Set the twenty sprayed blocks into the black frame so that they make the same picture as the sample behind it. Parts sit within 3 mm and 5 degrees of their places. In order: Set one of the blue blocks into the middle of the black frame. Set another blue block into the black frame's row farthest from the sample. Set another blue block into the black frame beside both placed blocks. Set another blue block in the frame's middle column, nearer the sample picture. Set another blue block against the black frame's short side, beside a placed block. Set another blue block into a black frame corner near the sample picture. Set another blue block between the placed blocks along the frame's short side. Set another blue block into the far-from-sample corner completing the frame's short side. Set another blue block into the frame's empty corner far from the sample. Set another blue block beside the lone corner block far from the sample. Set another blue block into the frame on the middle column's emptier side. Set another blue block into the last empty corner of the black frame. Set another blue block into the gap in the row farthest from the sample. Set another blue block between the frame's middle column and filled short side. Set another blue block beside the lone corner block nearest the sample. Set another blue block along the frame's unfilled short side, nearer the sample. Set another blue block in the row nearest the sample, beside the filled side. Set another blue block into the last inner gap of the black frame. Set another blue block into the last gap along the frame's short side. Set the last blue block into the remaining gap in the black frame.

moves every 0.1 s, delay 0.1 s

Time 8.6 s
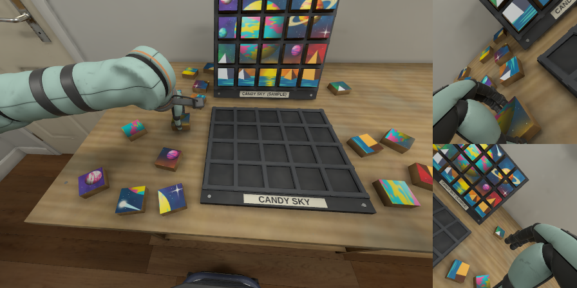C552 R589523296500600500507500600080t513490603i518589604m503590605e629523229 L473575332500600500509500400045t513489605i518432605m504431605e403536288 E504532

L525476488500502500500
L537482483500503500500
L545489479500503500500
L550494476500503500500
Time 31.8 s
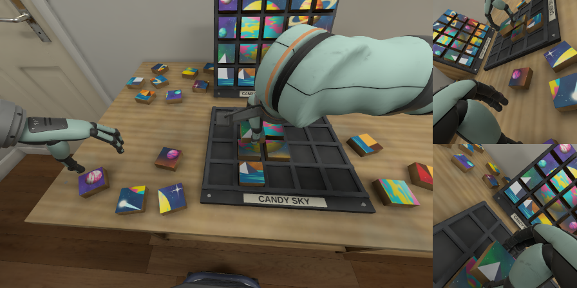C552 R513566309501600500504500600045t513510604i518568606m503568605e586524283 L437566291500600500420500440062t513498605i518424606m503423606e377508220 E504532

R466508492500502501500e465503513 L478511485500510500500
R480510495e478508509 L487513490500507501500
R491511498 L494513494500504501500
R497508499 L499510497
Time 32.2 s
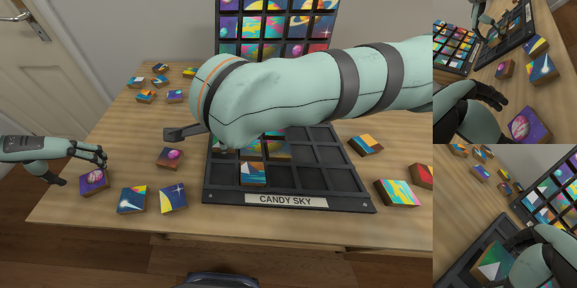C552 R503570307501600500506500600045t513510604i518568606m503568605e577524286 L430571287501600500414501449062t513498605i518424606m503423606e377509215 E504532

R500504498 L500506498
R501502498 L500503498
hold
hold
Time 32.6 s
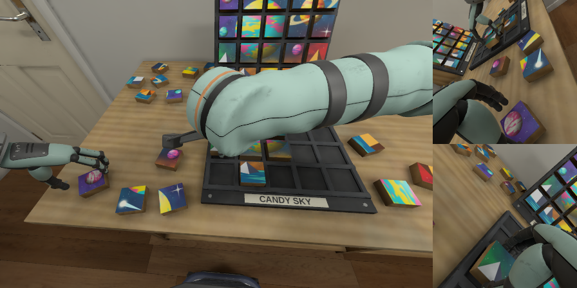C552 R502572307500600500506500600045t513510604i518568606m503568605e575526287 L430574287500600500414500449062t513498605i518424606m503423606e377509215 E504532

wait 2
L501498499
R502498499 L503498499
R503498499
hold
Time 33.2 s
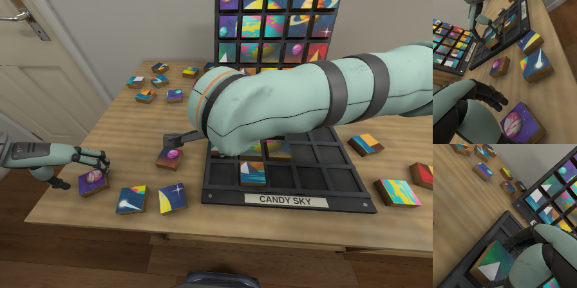C552 R502572307500600500506500600045t513510604i518568606m503568605e576526287 L430574287500600500414500449062t513498605i518424606m503423606e377509215 E504532

hold
hold
R501502499 L500505499t500496500i500503500m500505500
R501505499500499500500 L500511500500499500500
R501506499 L500510500i500504500
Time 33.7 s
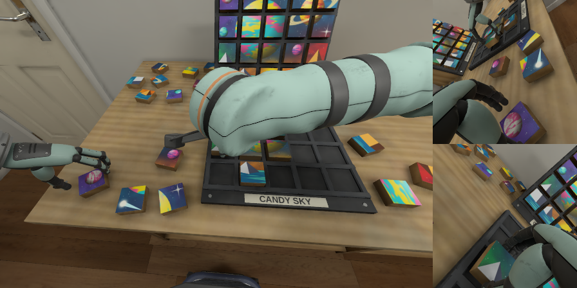C552 R503573307500600500506500600045t513510604i518568606m503568605e576527287 L430576287500600500414500449058t513496605i518425606m503426606e376510217 E504532

R501505498t500513498i499492499m501495499 L501506499t500497500i500504500m500505500
R501504498t500504500i500497500m500498500 L501502498t500497500i500504500m500505500
R500502499t500499500i500501500m500501500 L501500498t500497500i500504500m500506500
Rt500499500i500501500m500501500 Lt500496500i500504500m500506500
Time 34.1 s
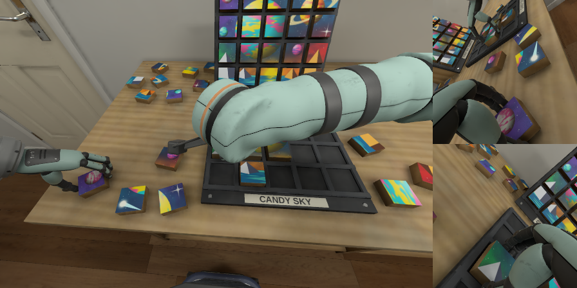C552 R503576307500600500505500600046t513510604i518568606m503568606e576528287 L430579287500600500414500449050t513493605i518430606m503431606e376510217 E504532

Rt500498500i500502500m500502500 Lt500501500i500504500m500501500
R501498499i500502500m500502500 Li500505500m500500499
R501497498t500498500 L500499499t500498500i500501500m500503499
R501493498t500499500 Lt500489499i500504499m500505499
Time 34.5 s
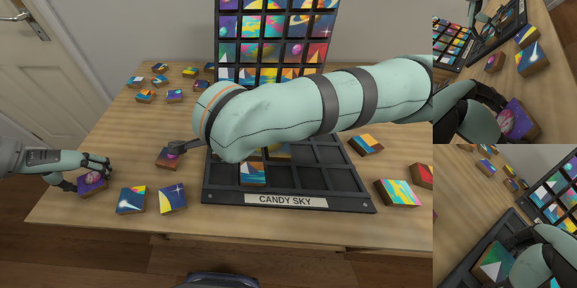C552 R502576307500600500505500600050t513508604i518571606m503571606e576528287 L430579287500600500414500449048t513494605i518434606m503433606e376510217 E504532

R501489499 L500498499t501483499i500507499m500506499
R501486499 L501494499t501482498i500509499m500506499
R501483499 L501489499t501482498i500510499m501508499
R503482500t500501500 L504482498500502500500m501509498
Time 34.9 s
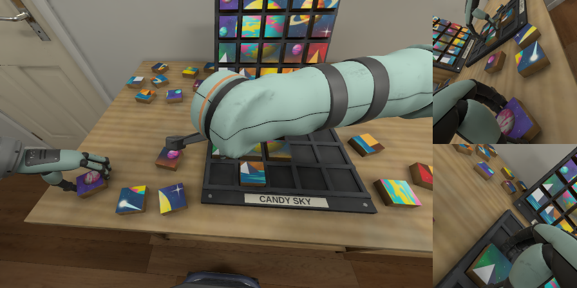C552 R502571307500600500505500600052t513507604i518571606m503571606e576524286 L430578287500600500414500449045t513491605i518434605m503434605e376509216 E504532

R506483501t500497500i500503500m500503500 L509476498500505500500t500483498
R513486503t500495500i500505500m500505500e511502497 L519474499500509501500
R520490505 L529477500500512500500
R529494509 L541483505500512500500
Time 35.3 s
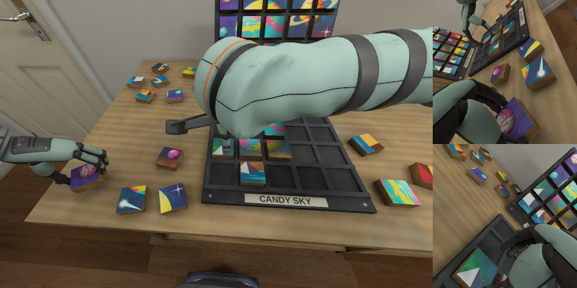C552 R506566308500600500505500600058t513504604i518575606m503575606e582523285 L436569287499600500409499458045t513492605i518434606m504434606e375512222 E504532

R536497512 L549489510500510500500
R539497513 L551494516500504499500e497555582
R540497513 L551497522500496499500e512551583
R541497512 L552497527501488499500e528536577
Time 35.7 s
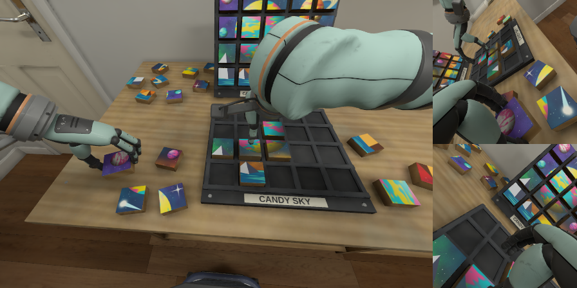C552 R520565313500600500505500600061t512502604i518576606m503576606e593527280 L454565292499600499405499468045t513492605i518434606m504434606e372527245 E504532

R542497512 L553498532501481500500
R542497512 L551499536500475500500
R542497512500501500500 L548499540501471500500
R541497513 L544499542501467500500
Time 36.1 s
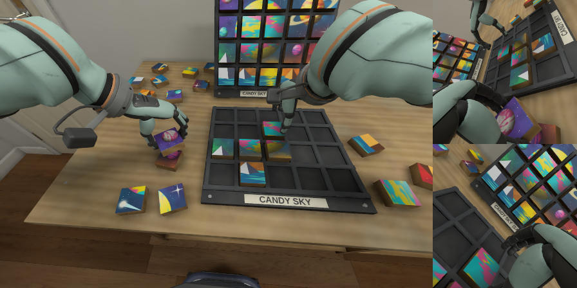C552 R540564319500600500505500600061t512502604i518576606m503576606e610532269 L479565309499600499420499439045t513492605i518434606m504434606e393536281 E504532

R540497513 L541499544501464500500
R540498513 L537501543502463500500
R540497513 L533503541502464500500
R539497512 L525506534501470500500
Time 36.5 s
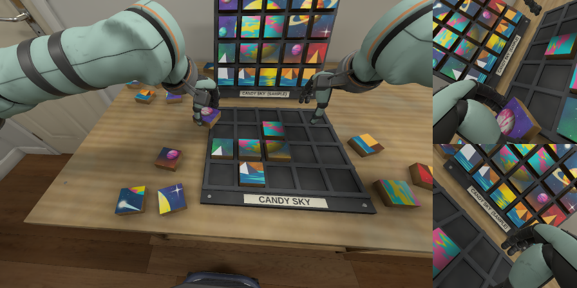C552 R558563326500600500506500600061t512502604i518576606m503576606e618534259 L497565328500600499463499407045t513492605i518434606m504434606e418530294 E504532

R536497511 L517510525501477500500
R528497509 L509512515502485500500
R521497506 L502512508501492500500
R512497504500501499500 L499509503
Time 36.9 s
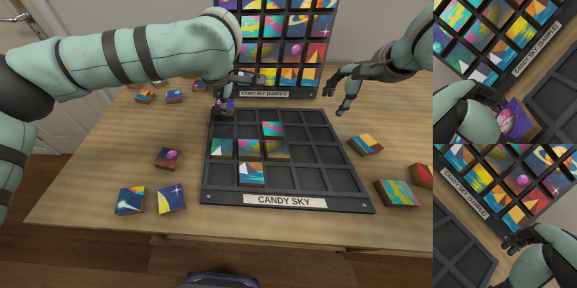C552 R572563331500600500506500600061t512502604i518576606m503576606e622535254 L504570338500600500492500400045t513492605i518434606m504434606e429530297 E504532

R506498502 L498505500
L498502499
hold
hold
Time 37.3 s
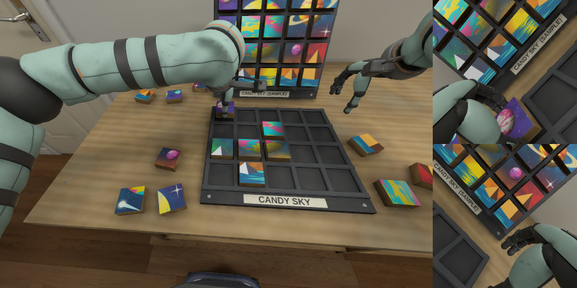C552 R576563332500600500507500600061t512502604i518576606m503576606e622535253 L504572339500600500493500400045t513492605i518434606m504434606e429531297 E504532

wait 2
R498498499 L498499499
R497497499 L497499499t501482498i499510498m500508498
hold
R498498499
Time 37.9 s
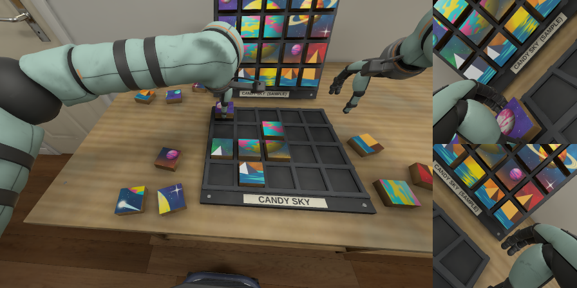C552 R575562332500600500507500600061t512502604i518576606m503576606e622535254 L504573339500600500493500400045t513492605i518434605m504434605e429531297 E504532

hold
hold
L499501500
L499504501500501500500
L499506501500502500500
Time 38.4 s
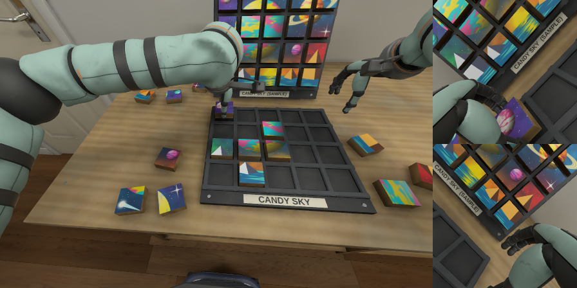C552 R575562332500600500507500600061t512502604i518576606m503576606e622535254 L504573339500600499493499400045t513492605i517434605m503434605e429532297 E504532

L499506500t501487499i500507499m500506499
L499504499t500496500i500502500m500502500
R499498498 L499502498t500501500i500499500m500499500
Lt500501500i500499500m500499500
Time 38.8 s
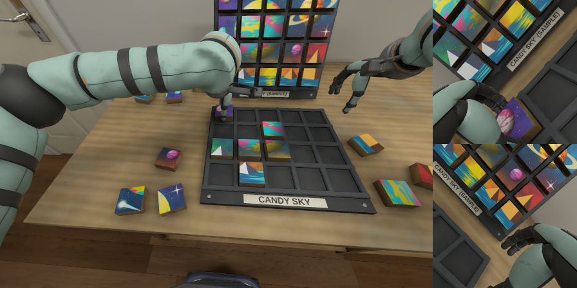C552 R575562332500600500507500600061t512502604i518576606m503576606e622535254 L504576339500600499491499400046t514493605i517434605m503434606e428534297 E504532

Lt500501500i500498500m500498500
L499498499t500502500i500498500m500498500
L499497499
L499494500t500501500m500498500
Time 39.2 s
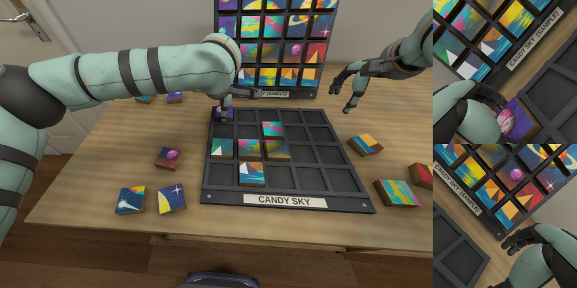C552 R575563332500600500507500600061t512502604i518576606m503576606e622535254 L504576339500600499491499400050t514495605i518431605m503432605e428534297 E504532

L499490499t499498500i500498500m500497500
L499485498
L498481499
L496481501500499501500
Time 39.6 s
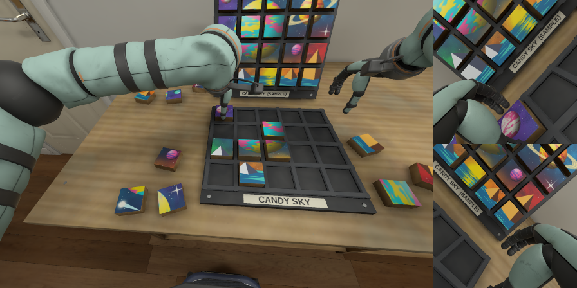C552 R575562332500600500507500600061t512502604i518576606m503576606e622535254 L504573339500600499491499400052t513494605i518430605m503429605e429532297 E504532

L492484504500499502500t500503500i500496500m500496500
L483487509501498504500t500504500i500494500m500495500
L471490516501495507500
L459494524500493510500
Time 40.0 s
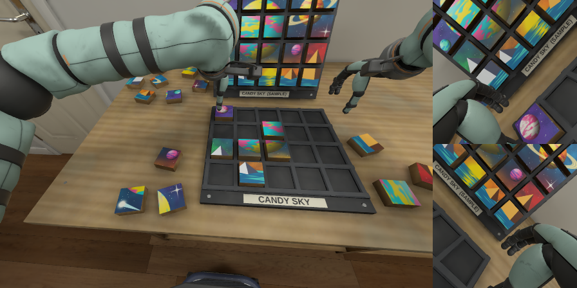C552 R575563332500600500507500600061t512502604i518576606m503576606e622535254 L498566343495600500494500400058t513496605i518425605m503425605e426527296 E504532

L450498529500493512500
L447501531501492513500
L448504531501492513500
L456508525500493511500
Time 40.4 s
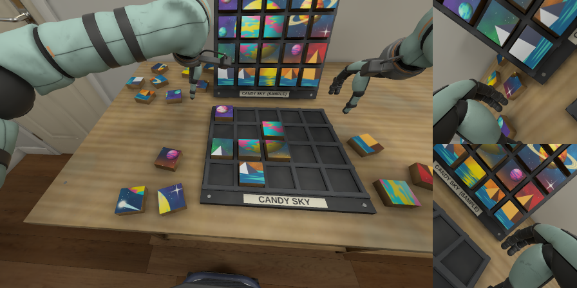C552 R575562332500600500507500600061t512502604i518576606m503576606e622535254 L476566356477597498506500400061t513497605i518424605m503424605e422528295 E504532

L466511519500495508500
L479513512500497506500
L489514505500498503500
L495511501
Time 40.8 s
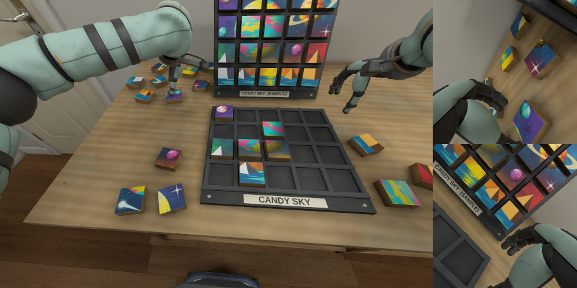C552 R575562332500600500507500600061t512502604i518576606m503576606e622535254 L463571364467594495513500401061t513497605i518424605m503424605e421531295 E504532

L498507499
hold
L500499499
hold
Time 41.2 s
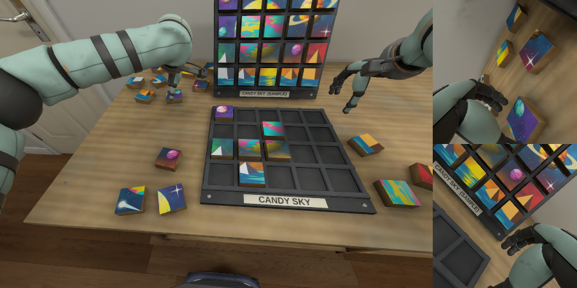C552 R575562332500600500507500600061t512502604i518576606m503576606e622535254 L462574364467594495514500401061t513497605i518424605m503424605e421532295 E504532

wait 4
L500498498
hold
hold
hold
L499505500500499501500t500496500i500505500m500505500
L499511500
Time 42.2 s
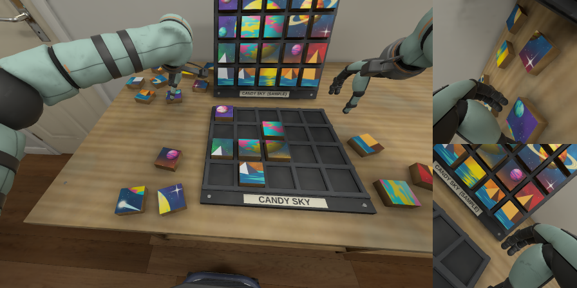C552 R575562332500600500507500600061t512502604i518576606m503576606e622535254 L462575364466594495514500401060t513497605i518424605m503424605e422533296 E504532

L499510500i500505500m500505500
L499507499t500497500i500505500m500505500
L499503498t500497500i500505500m500505500
L500500498t500497500i500505500m500505500
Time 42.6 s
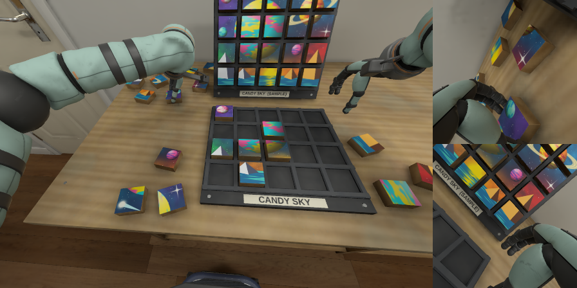C552 R575562332500600500507500600061t512502604i518576606m503576606e622535254 L462579364466594495514500401049t513493605i518431605m503431605e422535296 E504532

Lt500501500i500505500m500502500
Lt500497500i500502500
L499499499t500489499i500505499m500502499
Lt501482498i500508499m500504499
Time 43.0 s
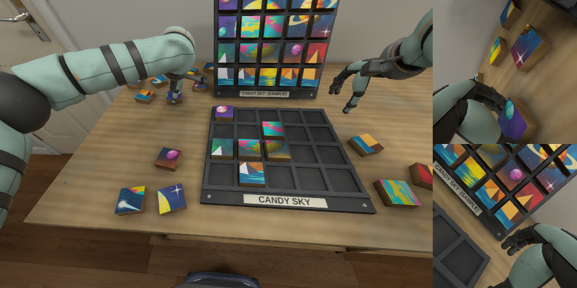C552 R575562332500600500507500600061t512502604i518576606m503576606e622535254 L462579364466594495514500401048t513494605i518434605m503433606e422535296 E504532

Li500509499m500505499
Lt501482498i500511499m500507499
L499495499m500508499
L499489498
